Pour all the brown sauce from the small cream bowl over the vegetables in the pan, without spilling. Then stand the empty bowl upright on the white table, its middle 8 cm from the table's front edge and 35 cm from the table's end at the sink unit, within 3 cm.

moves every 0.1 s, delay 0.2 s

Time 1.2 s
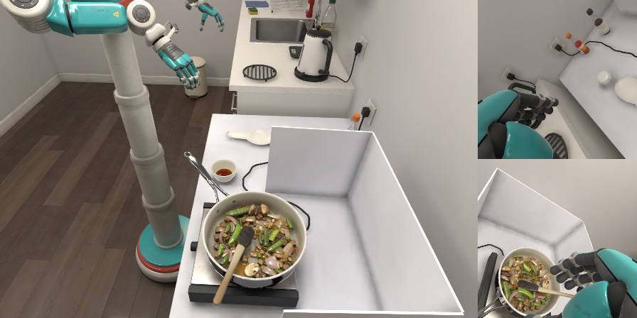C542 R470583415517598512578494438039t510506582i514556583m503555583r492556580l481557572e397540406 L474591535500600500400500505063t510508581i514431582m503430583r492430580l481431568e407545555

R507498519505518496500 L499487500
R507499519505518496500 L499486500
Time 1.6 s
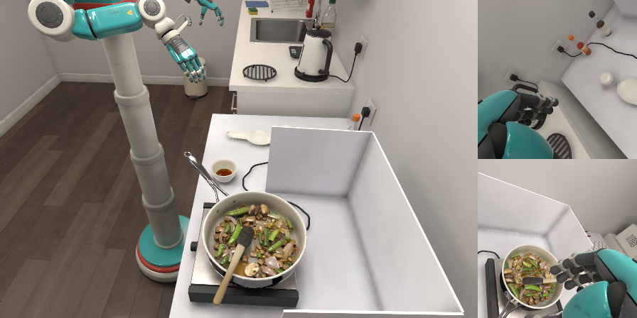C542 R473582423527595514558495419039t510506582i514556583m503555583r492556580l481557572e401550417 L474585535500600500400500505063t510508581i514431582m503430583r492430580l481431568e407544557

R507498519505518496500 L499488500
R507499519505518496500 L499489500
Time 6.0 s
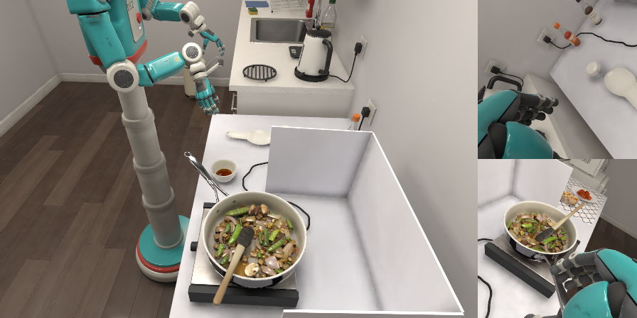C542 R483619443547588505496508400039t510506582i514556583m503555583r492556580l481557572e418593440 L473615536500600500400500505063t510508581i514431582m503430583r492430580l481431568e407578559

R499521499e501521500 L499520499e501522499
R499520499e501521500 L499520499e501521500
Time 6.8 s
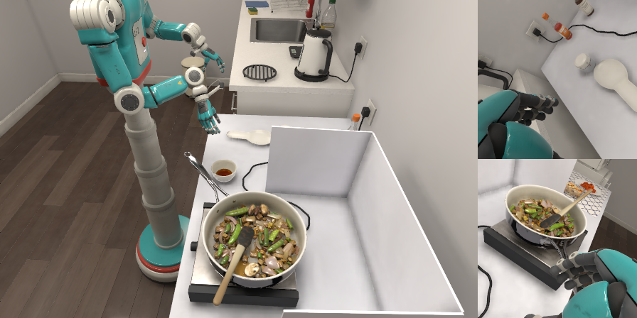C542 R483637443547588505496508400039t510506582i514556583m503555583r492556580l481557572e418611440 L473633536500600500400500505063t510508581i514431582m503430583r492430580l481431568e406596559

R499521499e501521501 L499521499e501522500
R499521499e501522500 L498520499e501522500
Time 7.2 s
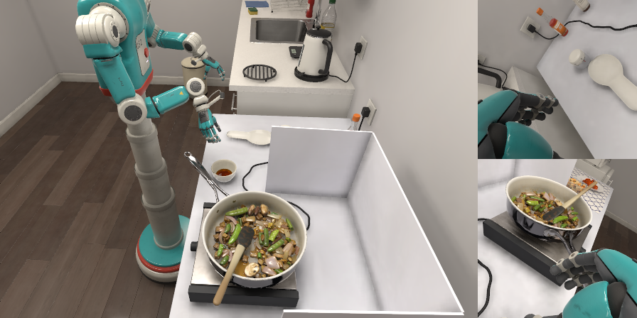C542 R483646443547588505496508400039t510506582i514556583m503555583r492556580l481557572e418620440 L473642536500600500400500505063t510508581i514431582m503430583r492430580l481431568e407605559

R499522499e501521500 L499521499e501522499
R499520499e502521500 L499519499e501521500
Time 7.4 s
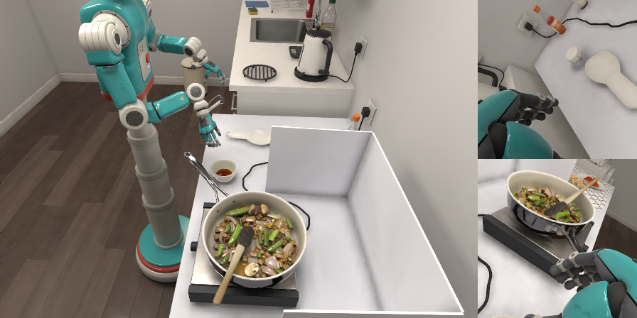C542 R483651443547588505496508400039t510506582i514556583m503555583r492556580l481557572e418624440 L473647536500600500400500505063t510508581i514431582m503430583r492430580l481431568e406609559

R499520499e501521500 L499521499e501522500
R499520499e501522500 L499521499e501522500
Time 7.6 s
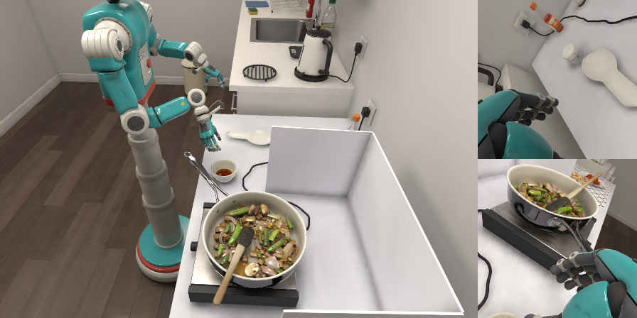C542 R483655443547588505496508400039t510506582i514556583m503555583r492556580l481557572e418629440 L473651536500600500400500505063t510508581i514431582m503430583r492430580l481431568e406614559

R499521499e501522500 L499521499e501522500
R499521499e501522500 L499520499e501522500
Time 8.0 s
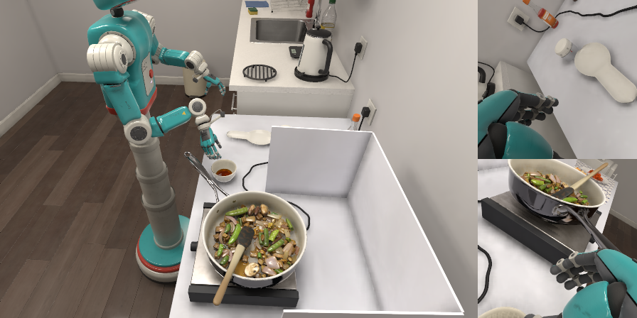C542 R483664443547588505496508400039t510506582i514556583m503555583r492556580l481557572e418638440 L473660535500600500400500505063t510508581i514431582m503430583r492430580l481431568e407623559

R499521500e501522500 L499521499e501522499
R499521500e501521500 L499520499e501522499
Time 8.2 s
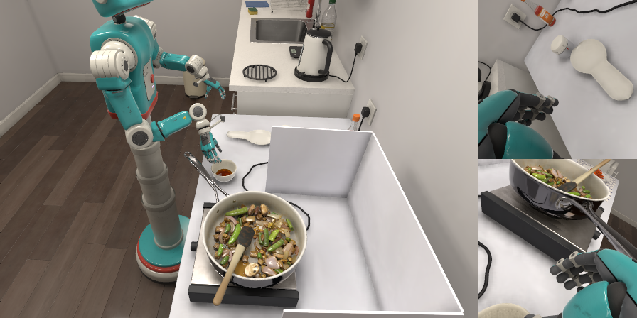C542 R483669443547588505496508400039t510506582i514556583m503555583r492556580l481557572e418642440 L473665535500600500400500505063t510508581i514431582m503430583r492430580l481431568e406627559

R499519499e501521500 L499518500e501521500
R499516499e502521500 L499515500e502520501
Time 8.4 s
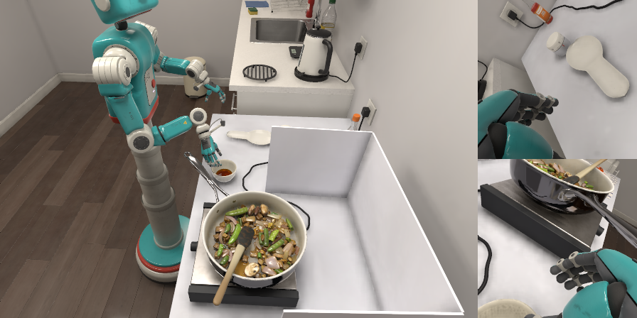C542 R483673443547588505496508400039t510506582i514556583m503555583r492556580l481557572e419647440 L473669535500600500400500505063t510508581i514431582m503430583r492430580l481431568e406632559

R499512499e502518500 L499512499e502517501
R499508499e502512500 L499509499e501512500
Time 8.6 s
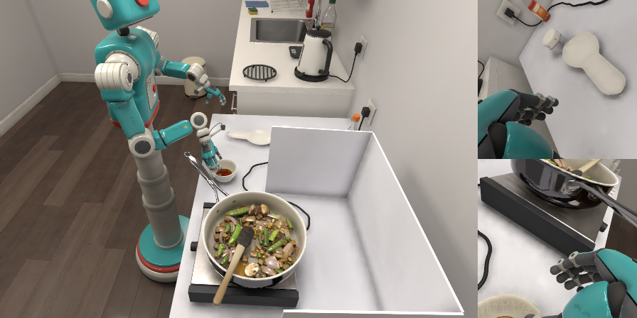C542 R483677443547588505496508400039t510506582i514556583m503555583r492556580l481557572e419652440 L473673536500600500400500505063t510508581i514431582m503430583r492430580l481431568e406636559

R499505499e501506500 L499505499e501507499
hold
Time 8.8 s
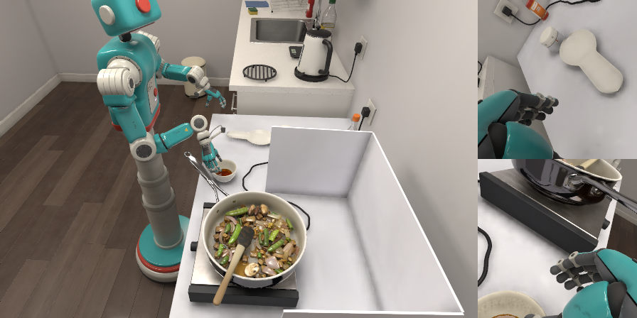C542 R483679443547588505496508400039t510506582i514556583m503555583r492556580l481557572e419656440 L473675535500600500400500505063t510508581i514431582m503430583r492430580l481431568e407640559

hold
R498503499m500499500r500499500
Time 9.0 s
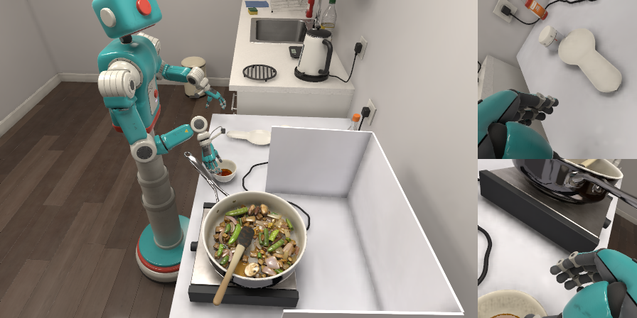C542 R483680443547588505496508400039t510506582i514556583m503555583r492556580l481557572e419657440 L473676535500600500400500505063t510508581i514431582m503430583r492430580l481431568e407642559

R496515498t500503500i500496500m500495500r500495500l501496500
R495527496501500500500m500495500e495500494
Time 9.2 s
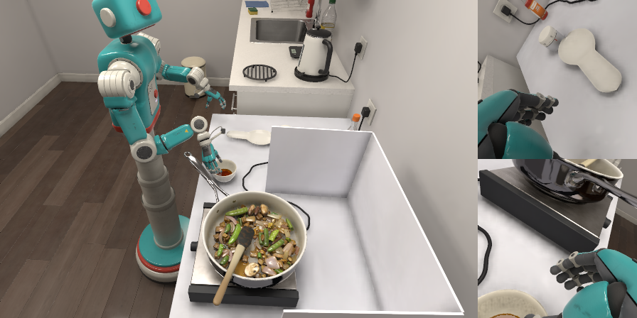C542 R483680443547588505496508400039t510506582i514556583m503555583r492556580l481557572e419657440 L473676535500600500400500505063t510508581i514431582m503430583r492430580l481431568e407642559

R495531497t500503500m500495500r500495500e497500495
R497528498t500504500i500495500m500495500r500495500l500497500e499500499
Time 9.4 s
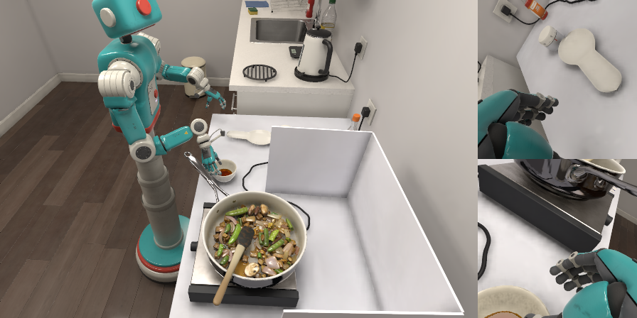C542 R483684442547588505496508400036t510507582i514554583m503552583r492553581l482554573e418657440 L473676535500600500400500505063t510508581i514431582m503430583r492430580l481431568e407642559

R498521499i500494500m500495500r500495500
R499513499t500504500i500493500m500495500r500494500l500497500
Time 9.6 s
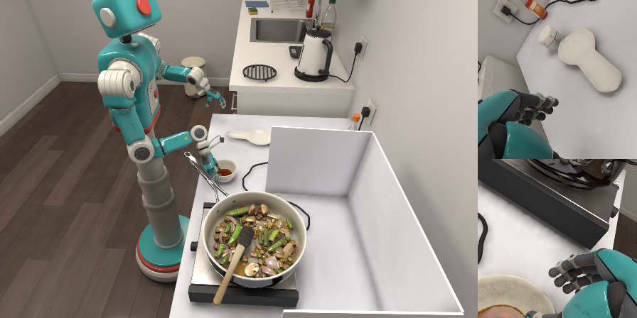C542 R482691442547588506496509400032t510509582i514552583m503550583r492550581l482553572e417657438 L473676535500600500400500505063t510508581i514431582m503430583r492430580l481431568e407642559

R499506500t500505500i500493500m500495500r500494500l500497500
Rt500506500i500493500m500495500r500494500
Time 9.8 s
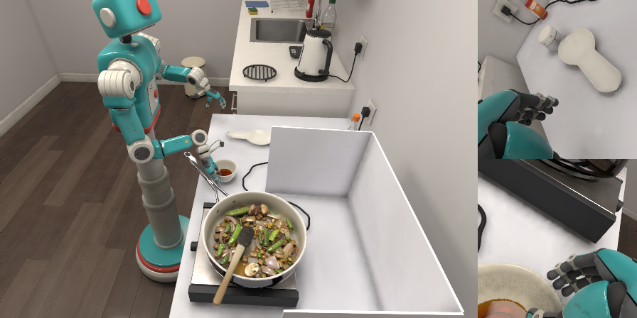C542 R482695442547588506496509400026t510511582i514547583m503546583r492547581l482551573e417657439 L473676535500600500400500505063t510508581i514431582m503430583r492430580l481431568e407642559

Rt500506500i500493500m500494500r500494500l500497500
Rt500506500i500493500m500494500r500494500l500497500
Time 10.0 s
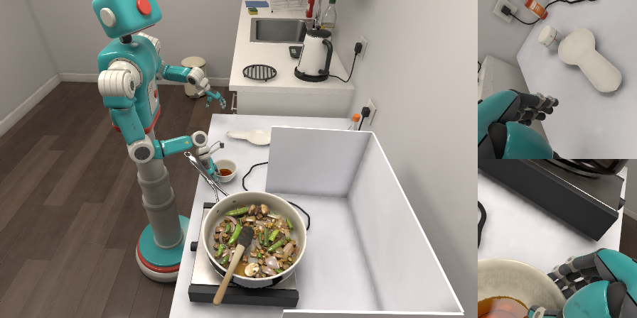C542 R482696442547588506496509400019t510514583i514543583m503543583r492543581l482549573e417657439 L473676535500600500400500505063t510508581i514431582m503430583r492430580l481431568e407642559

Rt500506500i500493500m500494500r500494500l500496500
Rt500507500i500494499m500494500r500494500l500495500
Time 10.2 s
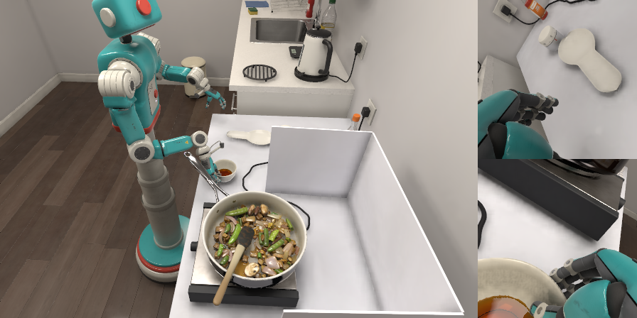C542 R482696442547588506496509400012t510518583i514539583m503540583r492539581l482547573e417657439 L473676535500600500400500505063t510508581i514431582m503430583r492430580l481431568e407642559

Rt500507500m500495500l500494500
R499500499t500505499i500497499m500499499r500495499l500492499
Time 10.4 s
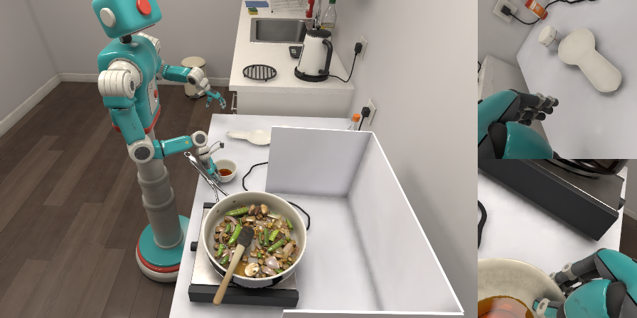C542 R482696442547588506496509400005t510521583i514535584m503536583r492536581l482545573e417657439 L473676535500600500400500505063t510508581i514431582m503430583r492430580l481431568e407642559

Rt502520491i499488495m500496497r500495499l501488500
Rt505533478i497480489m501492495
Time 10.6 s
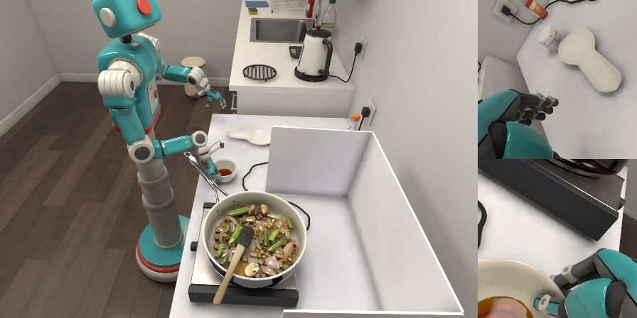C542 R482696442547588506496509400001t510523583i514534583m503533583r492533581l482541573e417657439 L473676535500600500400500505063t510508581i514431582m503430583r492430580l481431568e407642559

Rt507538466i497474482m501489493r500498500
Rt507536468
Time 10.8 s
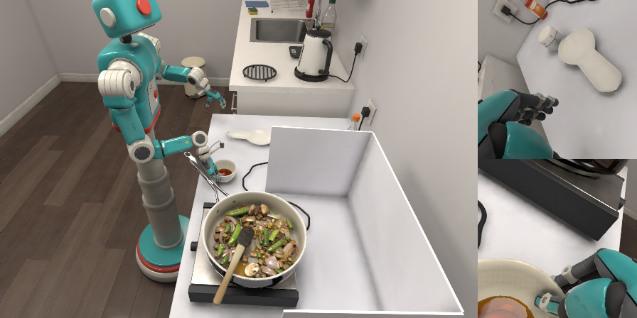C542 R482696442547588506496509401000t510525582i513534583m502533582r492530580l481534573e417657439 L473676535500600500400500505063t510508581i514431582m503430583r492430580l481431568e407642559

Ri496472480m502488493
Rt505535469m502487492
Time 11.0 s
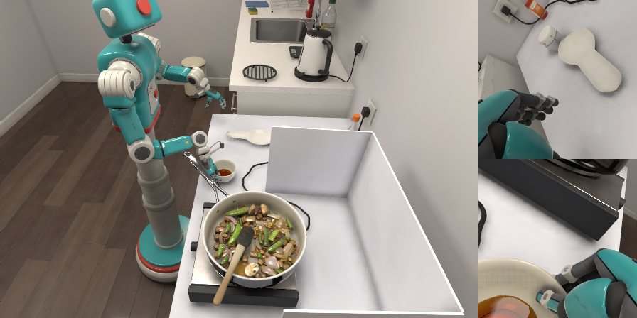C542 R482696442547588506496509400000t512527582i514534583m502532582r492529580l482531573e417657439 L473676535500600500400500505063t510508581i514431582m503430583r492430580l481431568e407642559

R499495499
R500489499
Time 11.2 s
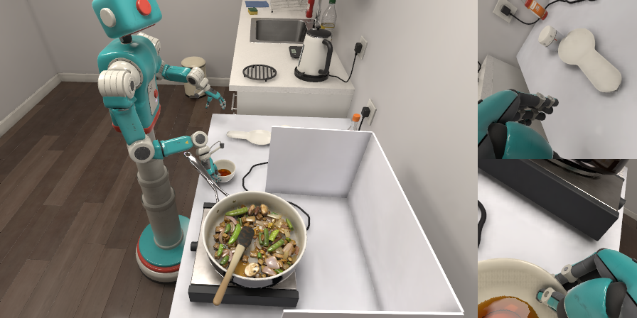C542 R482696442547588506496509400000t512527581i514534583m503533582r492528580l483530572e417657439 L473676535500600500400500505063t510508581i514431582m503430583r492430580l481431568e407642559

R501481499500499500500
R502473499500497500500
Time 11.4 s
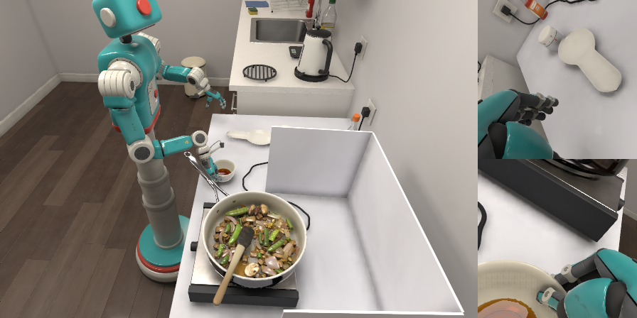C542 R482695442547588506496509400000t512527582i514534583m502533582r492529580l483530572e417657439 L473676535500600500400500505063t510508581i514431582m503430583r492430580l481431568e407642559

R505465498500494500500
R508461497500491499500e510497489
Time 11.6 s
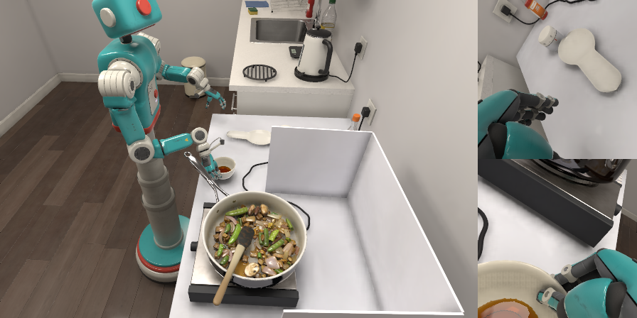C542 R482690442547588506497509400000t511527582i514534583m502533582r492529580l483530572e417657439 L473676535500600500400500505063t510508581i514431582m503430583r492430580l481431568e407642559

R508462497501490499500e512496488
R507466497501491500500t505535470m502486491
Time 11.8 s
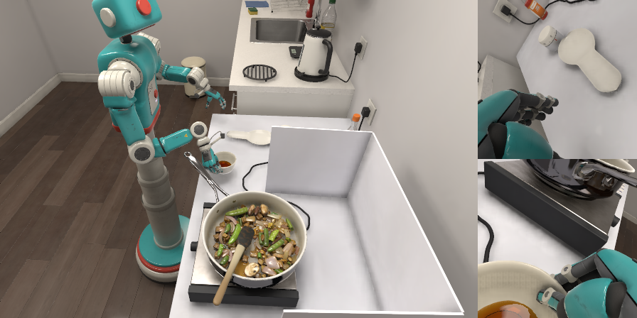C542 R484683442546588509502509400000t511527582i514534583m502533582r492529580l483530572e418657438 L473676535500600500400500505063t510508581i514431582m503430583r492430580l481431568e406642559

R504473498500495500500
R502480499500498500500
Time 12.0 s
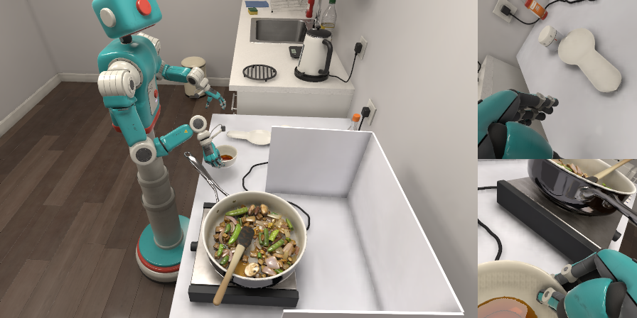C542 R486675441546588512509509401000t511527582i514534583m502533582r492529580l483530572e420656435 L473676535500600500400500505063t510508581i514431582m503430583r492430580l481431568e407642559

R500489500
hold
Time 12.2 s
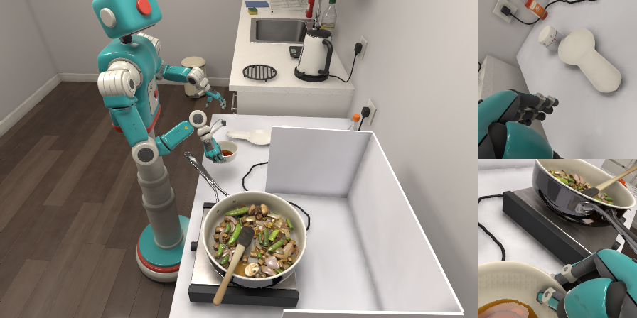C542 R487670441546588513512509401000t511527582i514534583m502533582r492529580l483530572e422656434 L473676535500600500400500505063t510508581i514431582m503430583r492430580l481431568e406642559

R499499499
hold
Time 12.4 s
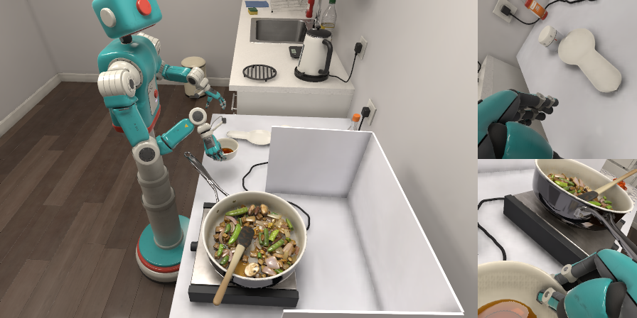C542 R487668441545588514512509401000t511527582i514534583m502533582r492529580l483530572e423655434 L473676535500600500400500505063t510508581i514431582m503430583r492430580l481431568e406642559

Rm502485490
R499496497500499500500
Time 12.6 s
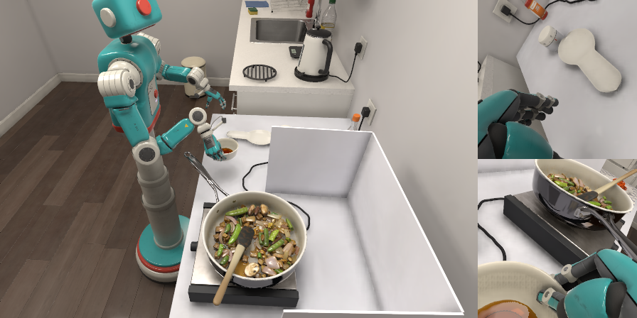C542 R487668441545588514512509401000t511527582i514534583m502533582r491529580l483530572e423655434 L473676535500600500400500505063t510508581i514431582m503430583r492430580l481431568e406642559

R501489494501497500500
R503482486501494500500
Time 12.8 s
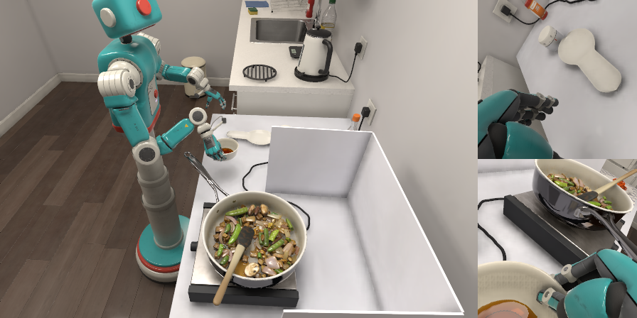C542 R487668441545588514513509401000t511527582i514534583m502533582r492529580l483530572e423655434 L473676535500600500400500505063t510508581i514431582m503430583r492430580l481431568e406642559

R505476477501491501500
R505473467501490501500
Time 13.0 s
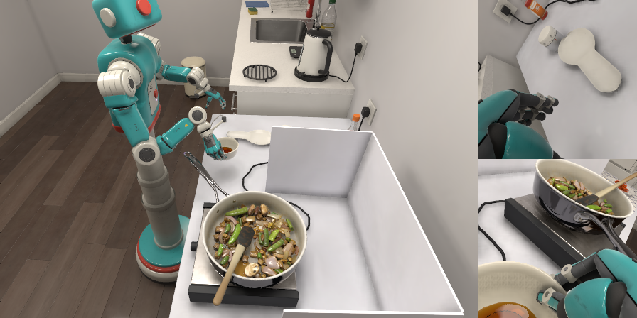C542 R487665439545588516515510402000t511527582i514534583m502533582r492529580l483530572e424655433 L473676535500600500400500505063t510508581i514431582m503430583r492430580l481431568e406642559

R505472459501492500500t504535470m502485489e507487471
R504475453501495500500
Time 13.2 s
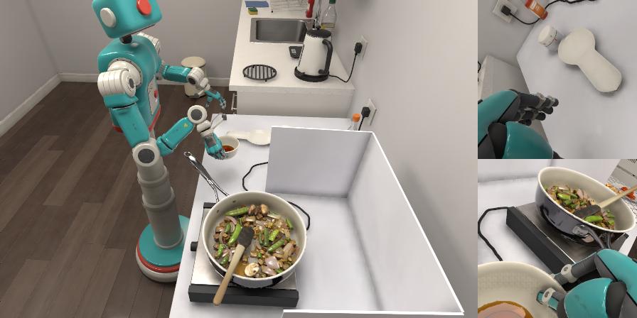C542 R489660434543588519522510403000t511527582i514534583m502533582r492529580l483530572e425654430 L473676535500600500400500505063t510508581i514431582m503430583r492430580l481431568e406642559

R502479449501499501500
R499483448501503501500
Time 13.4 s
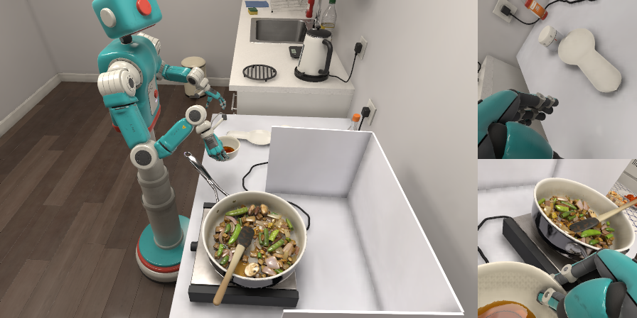C542 R490655425542588522527511404000t511527582i514534583m502533582r491529580l483530572e427651424 L473676535500600500400500505063t510508581i514431582m503430583r492430580l481431568e406642559

R498486448500506500500r502493496
R497489447500508500500
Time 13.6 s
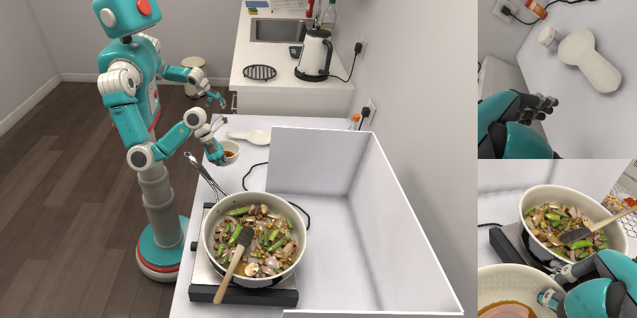C542 R490651414541589522527512404000t510526582i514533583m502533582r491529580l483530572e427648418 L473676535500600500400500505063t510508581i514431582m503430583r492430580l481431568e406642559

R496491447500509500500i496473481r501495497
R496494447500510500500r500498498e500485483
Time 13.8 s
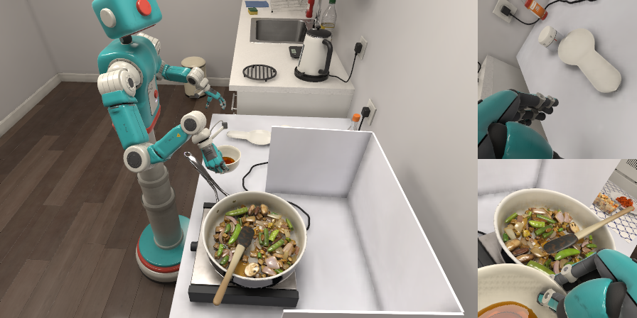C542 R490648403542589520522512403000t510526582i514533583m502532582r493528580l483530572e427646414 L473676535500600500400500505063t510508581i514431582m503430583r492430580l481431568e406642559

R496497447500511500500
R497499447500511500500
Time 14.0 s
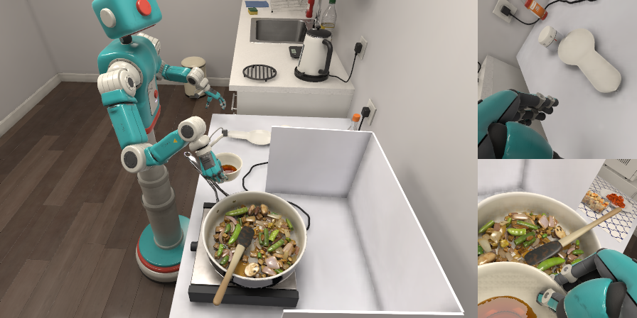C542 R490647392543589518516512402000t511526582i514533583m502532582r493527579l483530572e427643411 L473676535500600500400500505063t510508581i514431582m503430583r492430580l481431568e406642559

R498500447499511501500
R500501450495510503500
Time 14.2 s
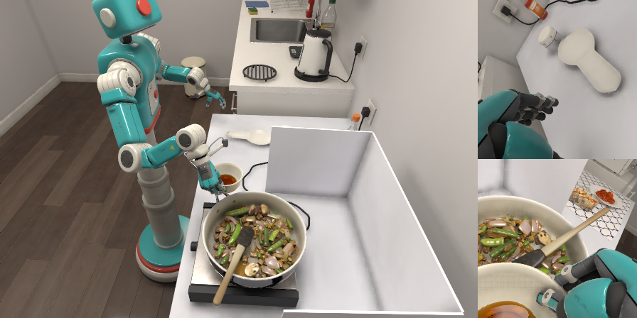C542 R489646381544589515508512401000t511526582i514533583m502532582r493528579l483530572e427640408 L473676535500600500400500505063t510508581i514431582m503430583r492430580l481431568e406642559

R502500455489508506500r499499498
R505499460484505509500
